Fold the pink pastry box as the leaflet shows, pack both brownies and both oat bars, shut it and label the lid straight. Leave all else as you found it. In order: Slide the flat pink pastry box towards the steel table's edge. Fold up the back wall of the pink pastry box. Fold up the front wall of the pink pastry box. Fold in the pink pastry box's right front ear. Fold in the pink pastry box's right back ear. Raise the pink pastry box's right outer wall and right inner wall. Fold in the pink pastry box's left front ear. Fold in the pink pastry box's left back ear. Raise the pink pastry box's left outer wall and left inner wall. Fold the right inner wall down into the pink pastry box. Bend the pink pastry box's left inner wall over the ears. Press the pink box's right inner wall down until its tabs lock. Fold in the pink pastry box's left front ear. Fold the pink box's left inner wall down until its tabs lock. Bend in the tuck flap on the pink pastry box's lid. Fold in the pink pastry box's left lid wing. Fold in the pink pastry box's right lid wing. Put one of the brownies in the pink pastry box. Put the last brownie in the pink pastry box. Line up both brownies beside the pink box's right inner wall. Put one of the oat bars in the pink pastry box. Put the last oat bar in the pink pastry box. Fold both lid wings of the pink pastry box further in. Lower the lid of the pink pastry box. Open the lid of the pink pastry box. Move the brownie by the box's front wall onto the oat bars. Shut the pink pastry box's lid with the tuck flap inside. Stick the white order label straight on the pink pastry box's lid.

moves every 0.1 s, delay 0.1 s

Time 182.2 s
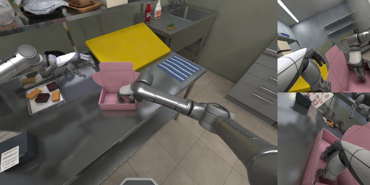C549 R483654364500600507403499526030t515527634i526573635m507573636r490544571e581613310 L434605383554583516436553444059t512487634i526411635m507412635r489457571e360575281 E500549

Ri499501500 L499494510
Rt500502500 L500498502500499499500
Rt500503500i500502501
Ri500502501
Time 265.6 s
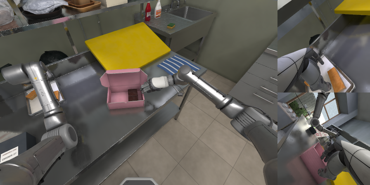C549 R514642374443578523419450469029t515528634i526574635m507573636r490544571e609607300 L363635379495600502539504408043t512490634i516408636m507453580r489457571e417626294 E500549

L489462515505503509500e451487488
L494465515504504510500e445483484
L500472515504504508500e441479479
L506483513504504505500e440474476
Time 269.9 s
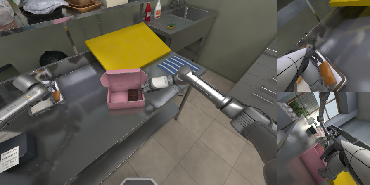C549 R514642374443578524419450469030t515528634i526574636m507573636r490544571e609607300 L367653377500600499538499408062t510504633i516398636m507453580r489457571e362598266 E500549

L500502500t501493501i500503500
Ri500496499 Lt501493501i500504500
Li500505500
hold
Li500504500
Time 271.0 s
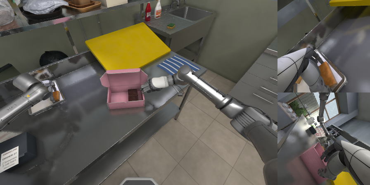C549 R514642374443578524419450468029t515528634i525573635m507573636r490544571e609607300 L367653377500600499538499408056t510503633i516408635m507453579r489457571e362598266 E500549

Lm500500497r500500497
L501500499m500500497r500499498
L500498500r500499498
L497498503t500492501i500503500
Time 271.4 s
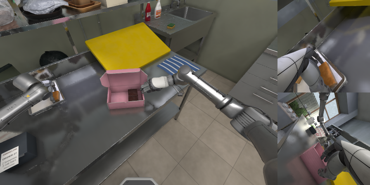C549 R514642374443578524419450468030t515528634i525574636m507573636r490544571e609607300 L367653377500600499538499408055t510502633i516408635m507453575r489456567e362598266 E500549

L494499506t500493501
L496502505t500495500i501505500
L499504502t500495500
L501499499
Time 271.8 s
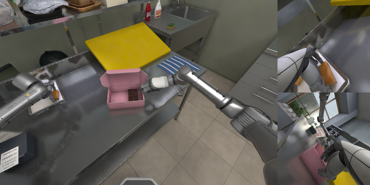C549 R514642374443579523419450468030t515528634i525574636m507573636r490544571e609607300 L365653379500600499538499408053t510500634i516408635m507453574r489456565e363598267 E500549

L501493499
L501488499
L501486500
Ri500497499 L501490499
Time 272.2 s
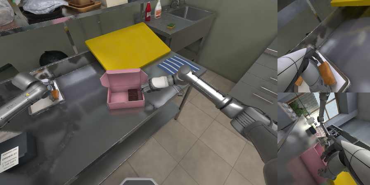C549 R514642374443579523419450468030t515528634i525574636m507573636r490544571e609607300 L365650379500600500538500408053t510500633i517408635m507453574r489456565e362596267 E500549

hold
hold
hold
Ri501497500 L503486499
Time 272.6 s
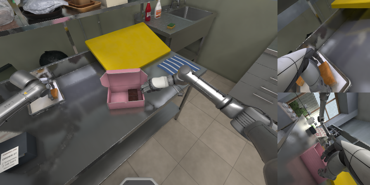C549 R514642374443579523419450468030t515528634i525574635m507573636r490544571e609607300 L365649379500600500538500408053t510500633i517408635m507453574r489456565e362596267 E500549

L507474498501500500500
L521473493502501500500
L536482488502503501500
L548488484503504501500e500505494
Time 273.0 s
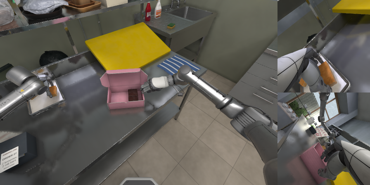C549 R514642374443579523419450468030t515528634i526574635m507573636r490544571e609607300 L368642378500600501538501407053t510499633i517408635m507453574r489456565e360594266 E500549

L554490483504504500500
Ri500496500 L556491482504504500500
L556492482503505501500
Ri500496499 L555492483503505501500
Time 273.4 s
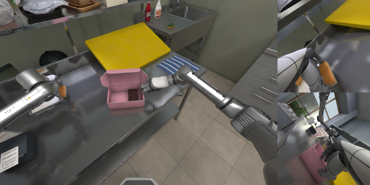C549 R514642374443578523419450469030t515528634i526574636m507573636r490544571e609607300 L389637372499600507533507406053t510499633i517408635m507453574r489456565e361597263 E500549

L556492483504505500500
L556492483504504500500e514517509
L556492482503504500500e516517512
Ri499497500 L557492483503504500500e519518516
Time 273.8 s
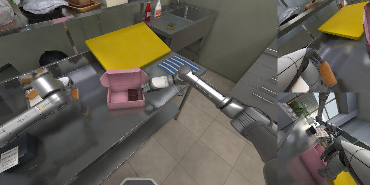C549 R514642374443579523419450469029t515528634i526573635m507573636r490544571e609607300 L414634364498599513526513404053t510499633i517408635m507453574r489456565e367606266 E500549

L557493484503505501500
L556494486502505501500
L554495486500504500500
L553496489500504500500
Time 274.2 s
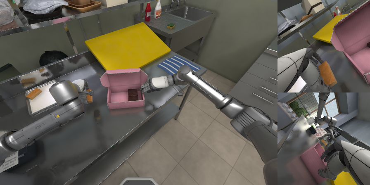C549 R514642374443579523419450468030t515528634i525574635m507573636r490544571e609607300 L436631358498598517520517404053t510499633i517408635m507453574r489456565e378614273 E500549

L552498492499504500500e533513529
Ri501496500 L549500500498504500500
L546501509497504500500
Ri501496499 L542504518495503500500
